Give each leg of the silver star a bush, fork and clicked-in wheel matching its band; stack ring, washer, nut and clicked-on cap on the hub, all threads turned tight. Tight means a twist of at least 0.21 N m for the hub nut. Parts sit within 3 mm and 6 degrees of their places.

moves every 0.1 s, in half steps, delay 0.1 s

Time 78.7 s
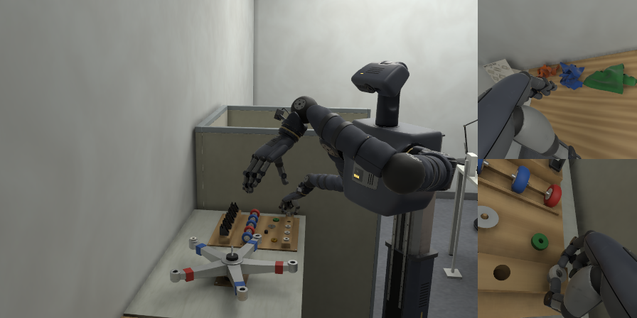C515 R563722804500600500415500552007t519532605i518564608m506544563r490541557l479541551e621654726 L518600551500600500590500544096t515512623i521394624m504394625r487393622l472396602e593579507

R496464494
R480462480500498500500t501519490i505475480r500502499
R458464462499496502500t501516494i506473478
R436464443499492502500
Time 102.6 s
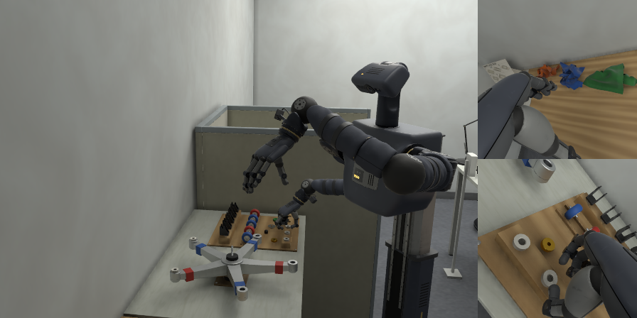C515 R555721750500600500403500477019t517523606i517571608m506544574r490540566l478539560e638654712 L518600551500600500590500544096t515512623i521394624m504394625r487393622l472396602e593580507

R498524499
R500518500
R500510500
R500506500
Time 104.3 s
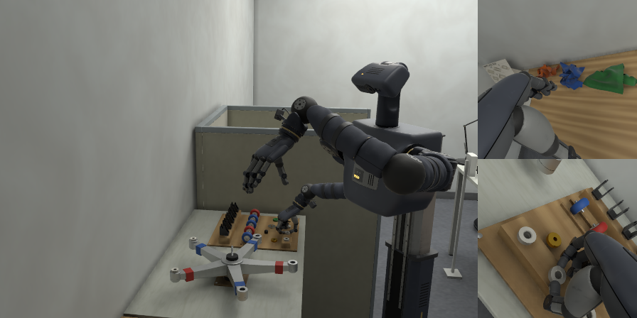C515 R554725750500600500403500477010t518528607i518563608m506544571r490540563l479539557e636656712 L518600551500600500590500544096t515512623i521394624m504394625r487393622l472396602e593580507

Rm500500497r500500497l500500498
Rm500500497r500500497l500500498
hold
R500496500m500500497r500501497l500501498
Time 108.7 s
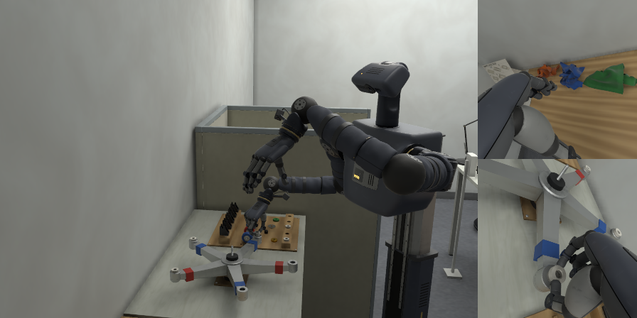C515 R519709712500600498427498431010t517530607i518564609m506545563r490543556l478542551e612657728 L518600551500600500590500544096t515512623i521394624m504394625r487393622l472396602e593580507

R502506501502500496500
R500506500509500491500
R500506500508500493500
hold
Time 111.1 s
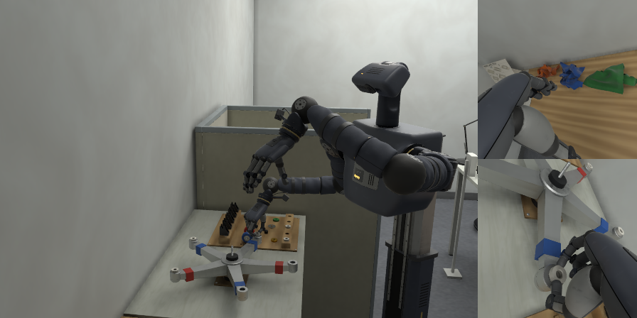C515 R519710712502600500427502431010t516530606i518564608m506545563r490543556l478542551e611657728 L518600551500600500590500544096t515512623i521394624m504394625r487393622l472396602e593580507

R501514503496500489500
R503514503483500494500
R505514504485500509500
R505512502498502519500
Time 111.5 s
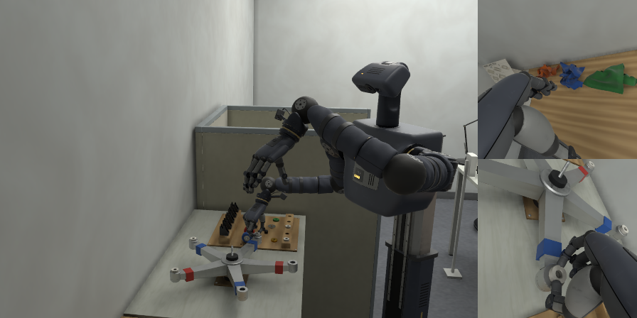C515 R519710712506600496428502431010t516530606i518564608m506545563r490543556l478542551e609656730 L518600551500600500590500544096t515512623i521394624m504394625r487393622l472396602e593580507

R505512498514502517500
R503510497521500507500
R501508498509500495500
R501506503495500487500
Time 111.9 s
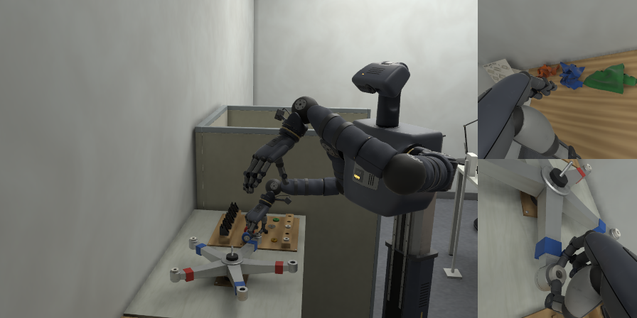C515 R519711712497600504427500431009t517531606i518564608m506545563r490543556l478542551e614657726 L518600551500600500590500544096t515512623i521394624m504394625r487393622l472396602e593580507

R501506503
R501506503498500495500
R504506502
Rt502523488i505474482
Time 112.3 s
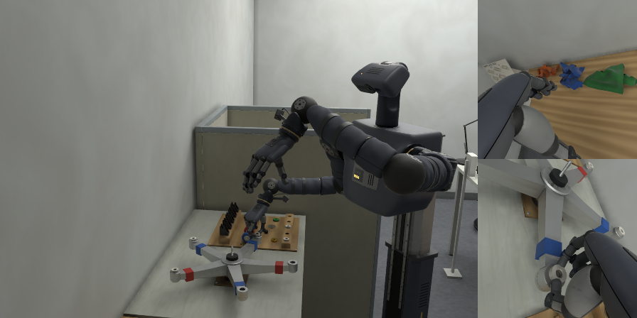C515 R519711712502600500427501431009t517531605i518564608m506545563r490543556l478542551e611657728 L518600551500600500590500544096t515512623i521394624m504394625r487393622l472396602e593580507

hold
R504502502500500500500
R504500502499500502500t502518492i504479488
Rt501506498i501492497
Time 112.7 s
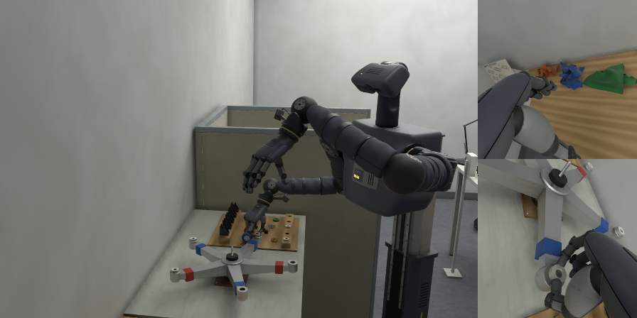C515 R518711712501600500427501431009t517531605i518564608m506545563r490543556l478542551e612657728 L518600551500600500590500544096t515512623i521394624m504394625r487393622l472396602e593580507

R504500502t500499500i500501500
R504500502500500500500t500498500i501502500
Rt499497500i500503500
Rt499495501i500503500
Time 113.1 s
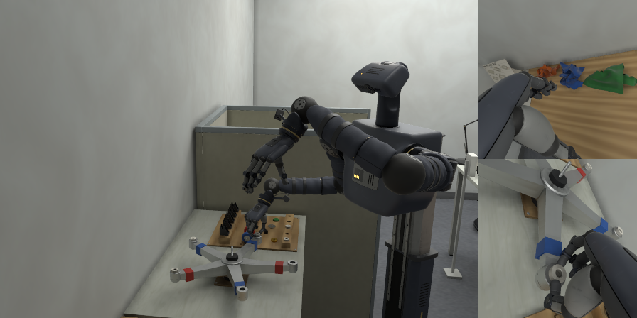C515 R519711713500600500427500431012t517529606i518566608m506545563r490543556l478542551e613657728 L518600551500600500590500544096t515512623i521394624m504394625r487393622l472396602e593580507

Rt499493500i499506499m500499505r500498504l500499504
Rt500496500m500498507l500499503
Rm500498507r500498507l501498506
Ri499500500m500500506r500500504l500499503
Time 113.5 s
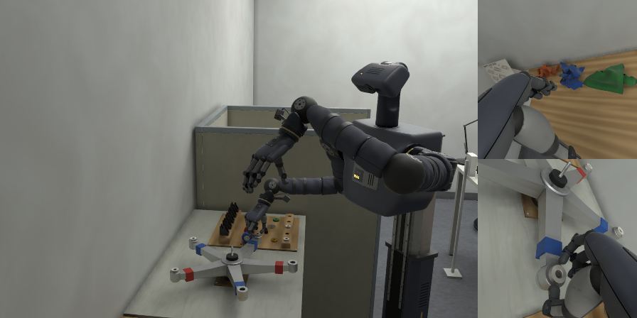C515 R519711713500600500427500431020t517523606i517572607m506543569r490541560l478540555e613657728 L518600551500600500590500544096t515512623i521394624m504394625r487393622l472396602e593580507

Rm500500505r500500504l500500503
Rl500500502
Rr500500502
Rr500500502
Rl501500501
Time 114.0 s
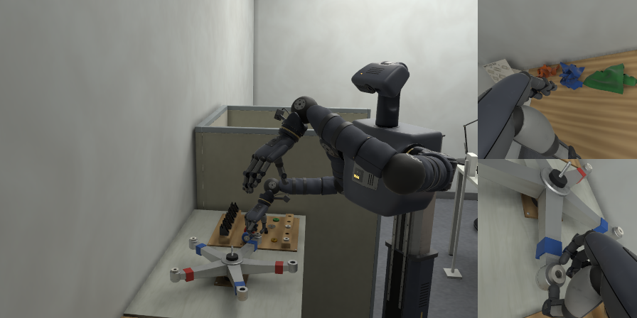C515 R519711713500600500427500431019t517523606i517571607m506543574r490541565l478540558e613657728 L518600551500600500590500544096t515512623i521394624m504394625r487393622l472396602e593580507

Rr500499501
R500488500
R502476501
R510466511500494500500
R520462529500488500500
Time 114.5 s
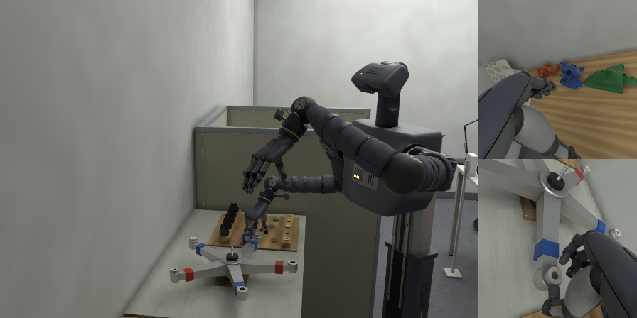C515 R520706713500600500428500430019t517523606i517571607m506543574r490540566l479540559e613655729 L518600551500600500590500544096t515512623i521394624m504394625r487393622l472396602e593580507

R539472555500476500500
R553488576500462500500e514464528
R564506592500448500500e504464530
R567514596500440500500
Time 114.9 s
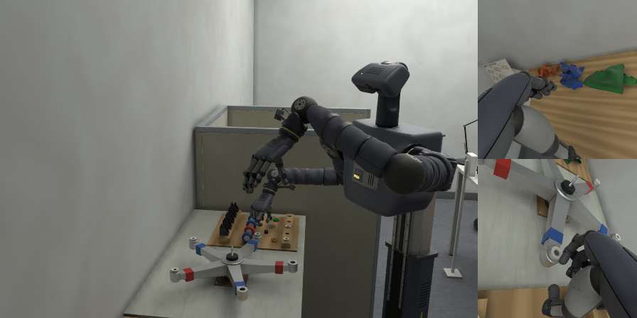C515 R528703726500600500444500417019t517523606i517571607m506543574r490540566l479540559e616650734 L518600551500600500590500544096t515512623i521394624m504394625r487393622l472396602e593580507

R569520596500436500500
R567524596500436500500
R567530596501436498500
R568532594501438498500
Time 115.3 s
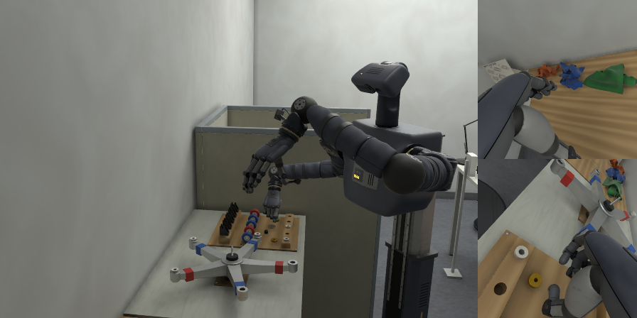C515 R544708749500600499492499400019t517523606i517571607m506543574r490540566l479540559e611641742 L518600551500600500590500544096t515512623i521394624m504394625r487393622l472396602e593580507

R562534587503448499500
R554534575503460499500
R541532556503476499500
R526528536501488498500
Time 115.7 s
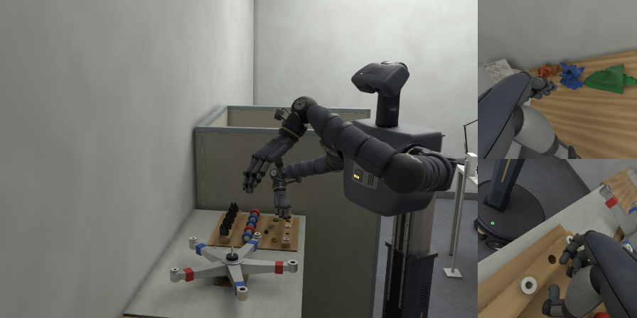C515 R555714763500600499521499402019t517523606i517571607m506543574r490540566l479540559e605637746 L518600551500600500590500544096t515512623i521394624m504394625r487393622l472396602e593580507

R512516516
R504506506
hold
hold
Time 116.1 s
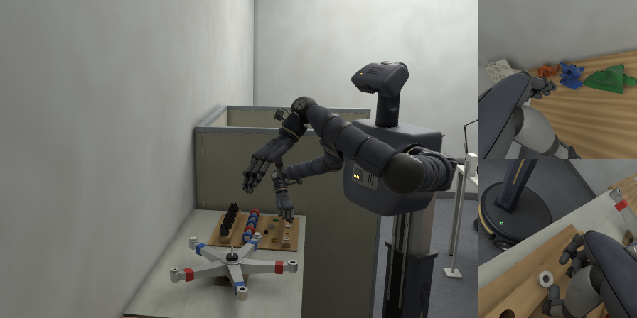C515 R557717767500600500524499403019t517523606i517571607m506543574r490540566l479540559e602638746 L518600551500600500590500544096t515512623i521394624m504394625r487393622l472396602e593580507

R502512501
R502524501
R502530501
R500528500
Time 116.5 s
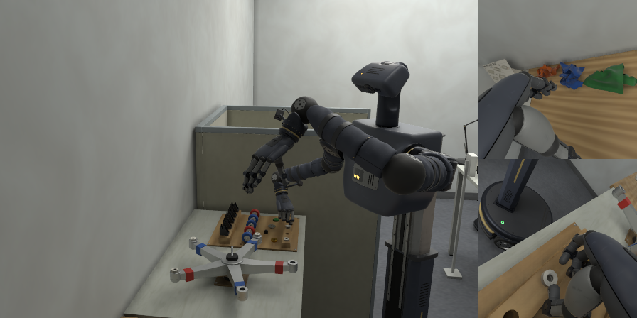C515 R557721767500600500523500403019t517523606i517571607m506543574r490540566l479540559e600639745 L518600551500600500590500544096t515512623i521394624m504394625r487393622l472396602e593580507

R500524500
R500518500
R502510501
R500506500
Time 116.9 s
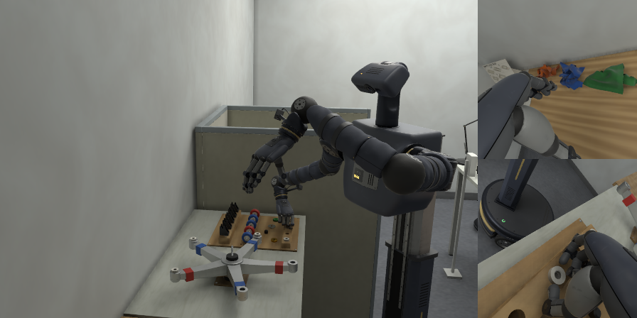C515 R557725767501600500524500403019t517523606i517571607m506543574r490540566l479540559e598641745 L518600551500600500590500544096t515512623i521394624m504394625r487393622l472396602e593580507

hold
hold
Rt500504500i500496501
Rt500505500
Ri500495500
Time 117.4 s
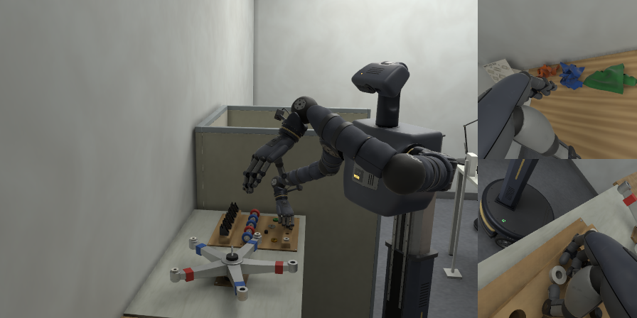C515 R557725767500600500524500403018t517524606i517570607m506543574r490540566l479540559e598641744 L518600551500600500590500544096t515512623i521394624m504394625r487393622l472396602e593580507

Ri501495500
Ri500495500
Rt501502500i501495500
Rt501503498i501496498
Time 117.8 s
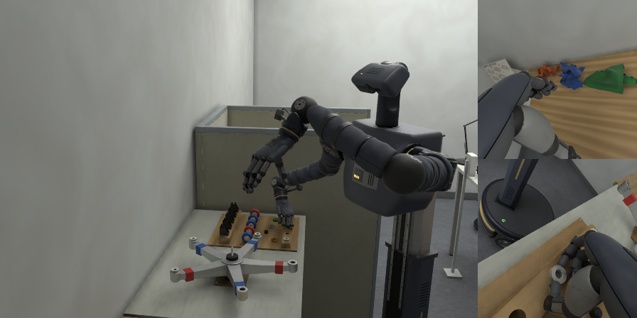C515 R557725767501600500524500403011t517528606i518565607m506543574r490540566l479540559e598641744 L518600551500600500590500544096t515512623i521394624m504394625r487393622l472396602e593580507

Rt501513494i502488493m500500497r500500498l500500498
Rt502523488i504480487r500500497
Rt502524487i505478485m500500497r500500497l501500497
Rt503526485i506475484m500500497r500500497
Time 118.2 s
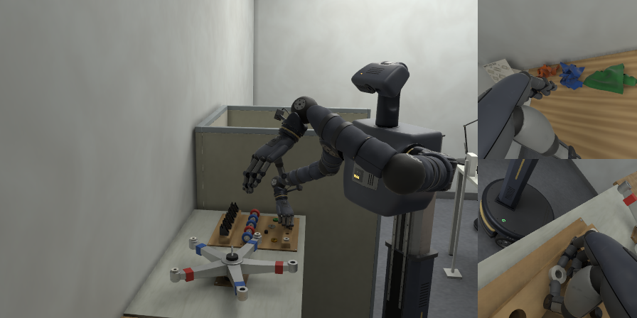C515 R557725767500600500524500403010t518529606i518564607m506543572r490540564l479540558e598641744 L518600551500600500590500544096t515512623i521394624m504394625r487393622l472396602e593580507

Rt503526485i505475484m500500497r500500497l501501498
Rm500500497r500500497l500500498
Rm500500497r500500497l500500498
hold
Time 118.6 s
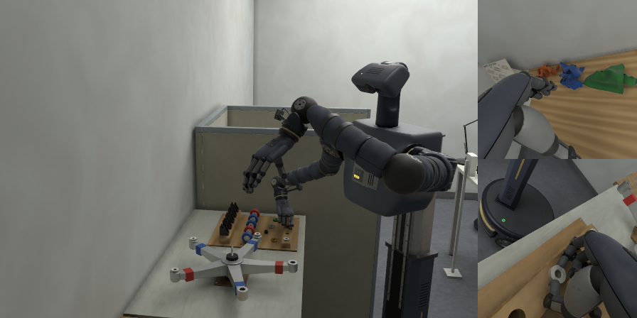C515 R557725767500600500524500403009t518529607i518564608m506543568r490540560l479540554e598641745 L518600551500600500590500544096t515512623i521394624m504394625r487393622l472396602e593580507

Rm500500497r500501497l500501498
R503494499
R503486499
R503478499t502526484i505475482m500501498r499501499l500501499
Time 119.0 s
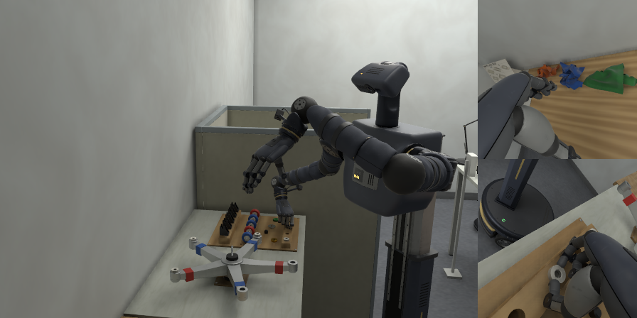C515 R557725767500600500524500403009t518529607i518564608m506543565r490540558l479541552e598641745 L518600551500600500590500544096t515512623i521394624m504394625r487393622l472396602e593580507

R501472498
R500468496
R495468487r500502499l500500499
R483470464
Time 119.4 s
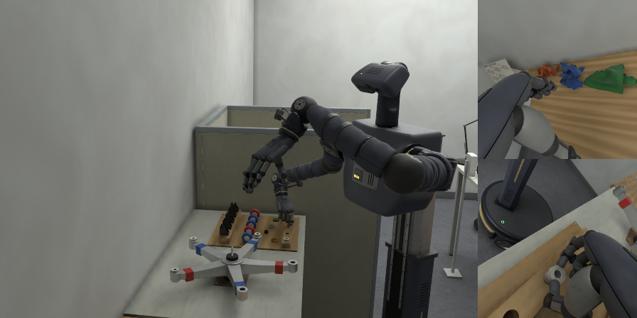C515 R557719767500600500523500403010t518529607i518564608m506544563r490541557l478542552e602639746 L518600551500600500590500544096t515512623i521394624m504394625r487393622l472396602e593580507

R472472439
R460472414e525500494
R455470395
R456470384
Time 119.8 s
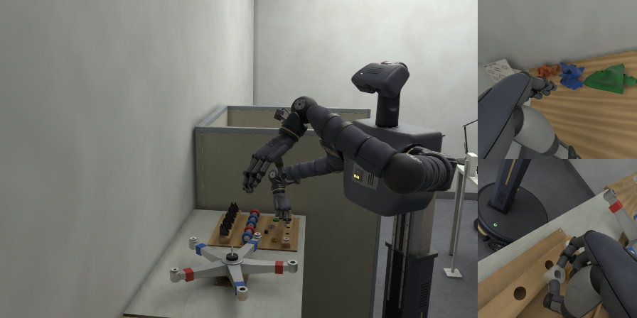C515 R552713755500600500524500403010t518529607i518564608m506544563r490543556l478542551e607638745 L518600551500600500590500544096t515512623i521394624m504394625r487393622l472396602e593580507

R457470380
R461470375
R467470373
R476472371
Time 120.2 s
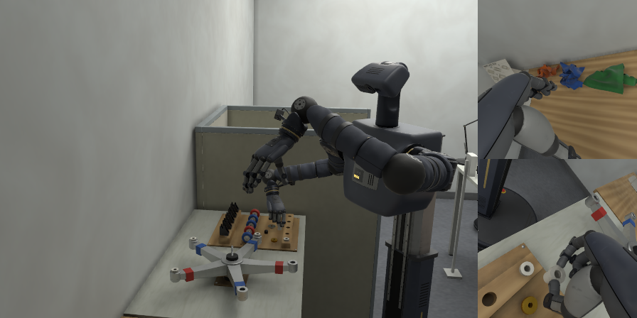C515 R543707730501600501524500403010t518529607i518564608m506544563r490543556l478542551e608641743 L518600551500600500590500544096t515512623i521394624m504394625r487393622l472396602e593580507

R484474370
R493474370
R500476368
R509480368
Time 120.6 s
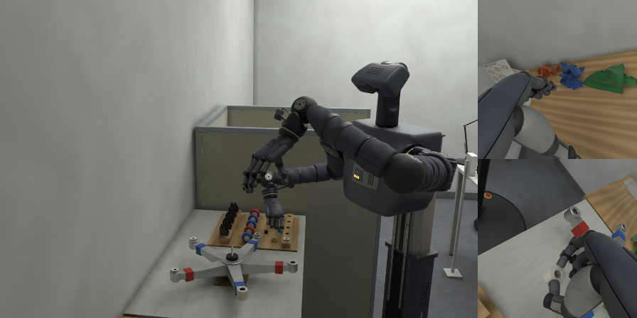C515 R540701702501600501524500403010t518529607i518564608m506544563r490543556l478542551e606645740 L518600551500600500590500544096t515512623i521394624m504394625r487393622l472396602e593580507

R517482369
R523484370
R528488374
R527496385e477542463
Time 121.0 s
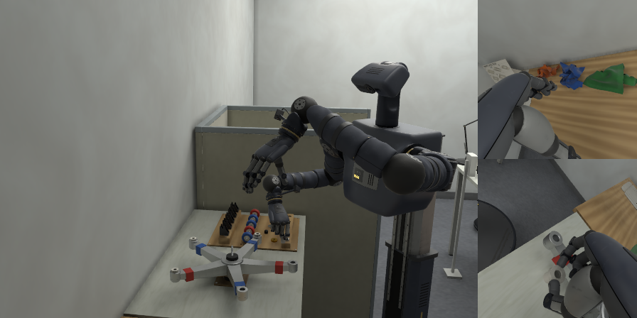C515 R543697674501600501524500403010t518529607i518564608m506544563r490543556l478542551e601651737 L518600551500600500590500544096t515512623i521394624m504394625r487393622l472396602e593580507

R524506401e482544457
R518516429
R512522457
R506516481
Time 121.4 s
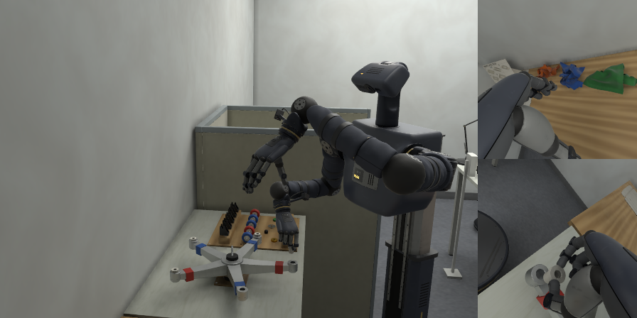C515 R549698654500600500524500403010t518529607i518564608m506544563r490543556l478542551e597660729 L518600551500600500590500544096t515512623i521394624m504394625r487393622l472396602e593579507

hold
hold
hold
R501508503502494501500
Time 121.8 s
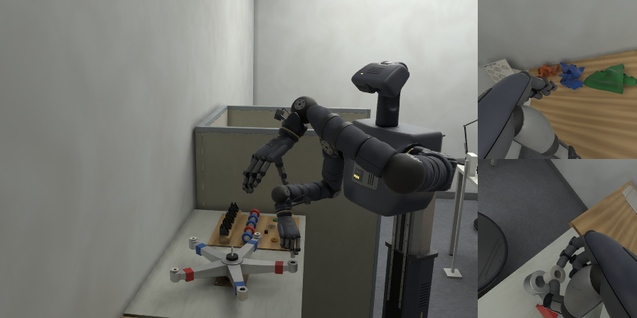C515 R549700651500600500523500403010t518529607i518564608m506544563r490543556l478542551e597661727 L518600551500600500590500544096t515512623i521394624m504394625r487393622l472396602e593580507

R500516504504490500500
R500518504
R499520502
R502522501
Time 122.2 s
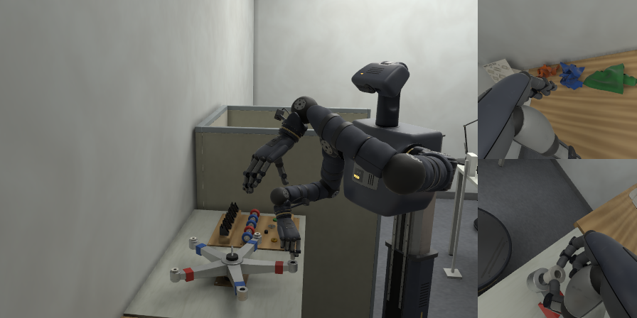C515 R549702652500600502528502404010t518529607i518564608m506544563r490543556l478542551e595661728 L518600551500600500590500544096t515512623i521394624m504394625r487393622l472396602e593580507

R500520500
R500522500
R500522500
R500514500
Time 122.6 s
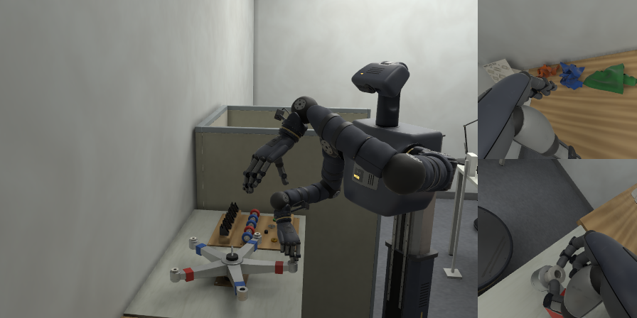C515 R550708652500600502528502404010t518529607i518564608m506544563r490543556l478542551e596661727 L518600551500600500590500544096t515512623i521394624m504394625r487393622l472396602e593580507

hold
hold
R500506500
R500514500
hold
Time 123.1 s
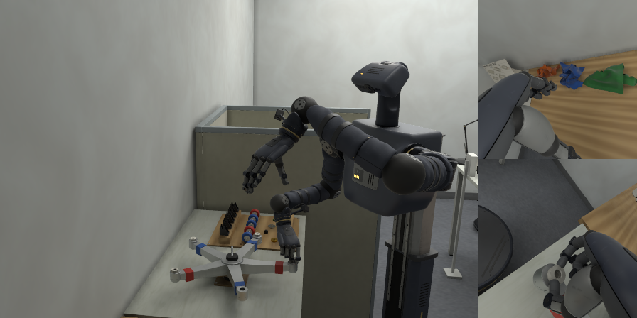C515 R549709652500600502528502404010t519529607i518564608m506544563r490543556l478542551e597661727 L518600551500600500590500544096t515512623i521394624m504394625r487393622l472396602e593579507

hold
hold
R501514498508500501500
R501514498513500501500
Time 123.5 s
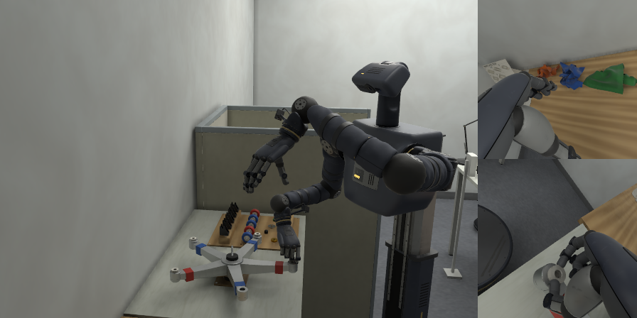C515 R549709652500600502528502404010t519529607i518564608m506544563r490543556l478542551e596661727 L518600551500600500590500544096t515512623i521394624m504394625r487393622l472396602e593580507

R502512501499500497500
R500502504483500494500
R499502506482500496500
R498502504490500498500
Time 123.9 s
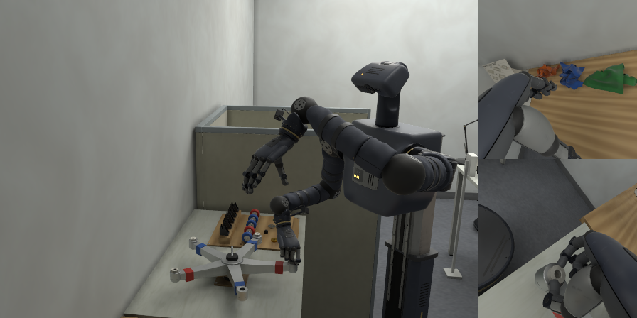C515 R550711652502600499528498404010t519529607i518564608m506544563r490543556l478542551e597661727 L518600551500600500590500544096t515512623i521394624m504394625r487393622l472396602e593580507

R500502500502500501500e502504495
R501502498512500503500
R501502498510500502500
hold
